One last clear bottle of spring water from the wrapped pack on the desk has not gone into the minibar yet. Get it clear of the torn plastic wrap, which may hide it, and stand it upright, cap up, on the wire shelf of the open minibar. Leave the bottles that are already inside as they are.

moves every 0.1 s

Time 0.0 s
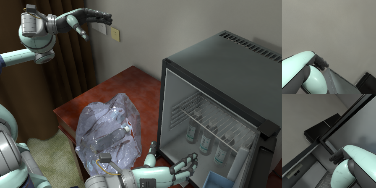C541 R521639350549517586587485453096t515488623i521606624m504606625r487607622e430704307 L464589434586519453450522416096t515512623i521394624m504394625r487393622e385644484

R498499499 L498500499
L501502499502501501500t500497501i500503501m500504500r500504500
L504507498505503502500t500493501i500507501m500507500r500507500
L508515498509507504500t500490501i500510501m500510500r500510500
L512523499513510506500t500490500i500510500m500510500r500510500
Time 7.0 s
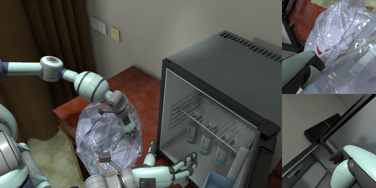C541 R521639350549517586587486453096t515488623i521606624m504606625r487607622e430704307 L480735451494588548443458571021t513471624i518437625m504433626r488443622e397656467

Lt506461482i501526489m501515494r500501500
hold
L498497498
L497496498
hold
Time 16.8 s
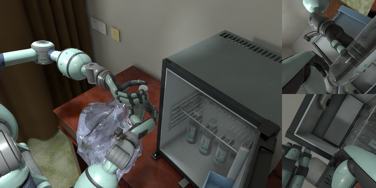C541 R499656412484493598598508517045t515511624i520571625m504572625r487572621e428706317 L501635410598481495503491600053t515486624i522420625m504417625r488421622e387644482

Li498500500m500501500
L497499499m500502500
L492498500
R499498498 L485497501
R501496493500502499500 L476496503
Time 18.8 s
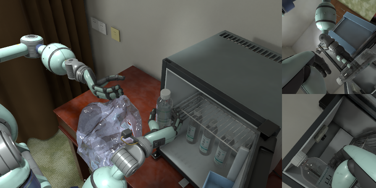C541 R520645393511502599599499489045t514512624i520571625m504572625r488572622e437704317 L482633413598481495503491600052t515487624i521420625m504419625r488419622e373642492

R524497512496500501500
R530497517496500501500
R533498521
R533498522t504533493r500494499
R533498523
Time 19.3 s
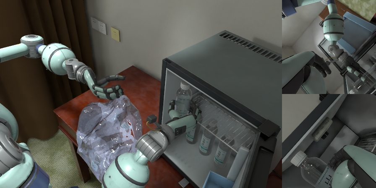C541 R538645405510507599599499490045t514512624i520571625m504572625r487572622e452698325 L482633414598481495503491600052t515487624i521420625m504419625r488419622e373642492

R533498523
R533498523
R531498523
R526498520
R521498516
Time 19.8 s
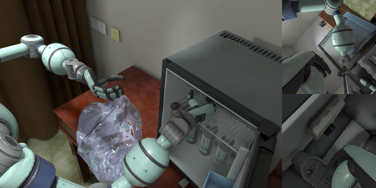C541 R555645417510507599599499490045t515511624i520571625m504572625r487572622e464690336 L482633414598481495503491600052t515487624i521420625m504419625r488419622e373642492

R516499511
R512500509
R508501506
R504502504
R501504501
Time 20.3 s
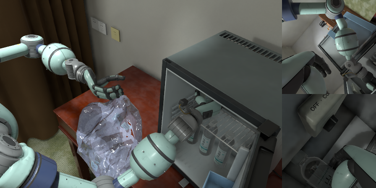C541 R561647422511507599599499490045t515511624i520571625m504572625r487572622e468686340 L482633414598481495503491600052t515487624i521420625m504419625r488419622e373642492

R499504499
hold
hold
hold
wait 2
R497497500
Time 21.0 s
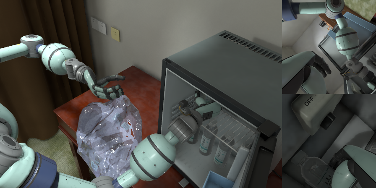C541 R561648422511507599599499489045t515511624i520571625m504572625r487572622e467686340 L482633414598481495503491600052t515487624i521420625m504419625r488419622e373642492

hold
hold
hold
R498499499499500500500t501533493m501491498r501494498
R498500499497500500500
hold
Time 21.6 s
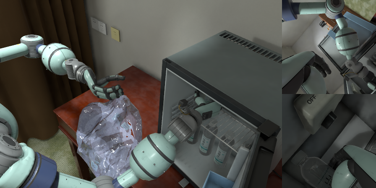C541 R561649422511509599599498489045t515511624i520571625m504572625r487571622e468686340 L482633414598481495503491600052t515487624i521420625m504419625r488419622e373642492

R498499498
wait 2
Rt501525496i500487497m500493498r500496499
Rt500509499i500496499m500498499r500499500
Rt500499500i500501500m500501500r500501500
hold
Ri500501500m500501500r500501500
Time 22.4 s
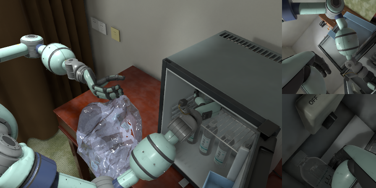C541 R561649422511510599599498489051t515508624i521574625m504574626r487574622e468686340 L482633414598481495503491600052t515487624i521420625m504419625r488419622e373642492

Rt500501500i500501500m500501500r500501500
Rt500499500i500503500m500503500r500503500
Rt500497500i500509500m500508500r500508500
Rt500495500i500511500m500511500r500512500
Rt500494500i500512500m500512500r500513500
Rt500494500i500510500m500511500r500511500
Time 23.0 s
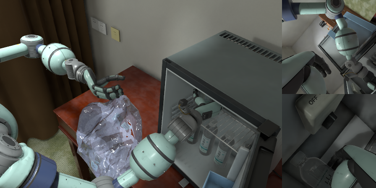C541 R561649422511510599599498489070t515502624i521587625m504587626r487588622e468686340 L482633414598481495503491600052t515487624i521420625m504419625r488419622e373642492

Rt500497500
Rt501500500
Rt500502500
R498499498t500502500
R498499493
R497498487
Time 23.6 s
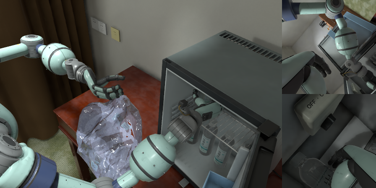C541 R561649420511510599599498489075t515501624i521592625m504592626r487592622e468686339 L482633414598481495503491600052t515487624i521420625m504419625r488419622e373642492

R495498480
R493498475
R487499474
R480499474
R472499473
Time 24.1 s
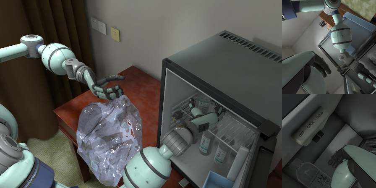C541 R554649407511510599599499489075t515502624i521592625m504592626r487592622e464690329 L482633414598481495503491600052t515487624i521420625m504419625r488419622e373642492

R465499471
R461499470
R462499471 L498499498
R466499474
R471499478
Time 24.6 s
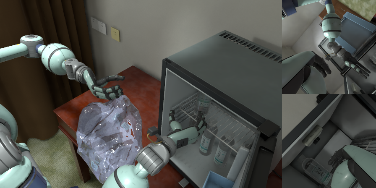C541 R535648392511510599599499489075t515502624i521592625m504592626r487592622e450698316 L481633413598480495503491600052t515487624i521420625m504419625r488419622e373642492

R479500484
R486500489
R492499493
R497499497
L499499499
hold
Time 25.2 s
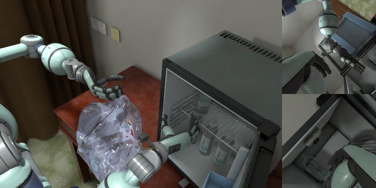C541 R530648388511510599599499489075t515502624i521592625m504592626r487592622e445699311 L482633413598481495503491600052t515487624i521420625m504419625r488419622e373642492

hold
hold
hold
R500500499
hold
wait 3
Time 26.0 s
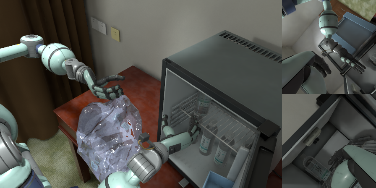C541 R531649388511510599599499489075t515502624i521592625m504592626r487592622e445699311 L482633414598481495503491600052t515487624i521420625m504419625r488419622e373642492

hold
hold
hold
hold
hold
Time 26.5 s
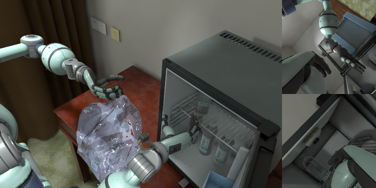C541 R531649388511510599599499489075t515502624i521592625m504592626r487592622e445699311 L482633413598481495503491600052t515487624i521420625m504419625r488419622e373642492

done
